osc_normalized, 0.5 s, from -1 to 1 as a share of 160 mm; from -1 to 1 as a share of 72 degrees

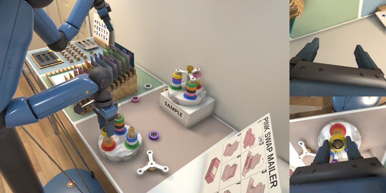R 208 -233 985, 0 0 -100, -4 100 0, 43. L 574 349 1166, 44 11 -89, 36 89 29, 94. Base. Camera -50 -795 1573, 50 64 -58, 79 -61 1

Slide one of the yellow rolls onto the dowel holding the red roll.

[-0.001, 0.000, -0.240, 0.000, 0.003, 0.000, -0.15, 0.000, 0.000, 0.000, 0.000, 0.000, 0.000, -1.00, 0.000, 0.000, 0.000]
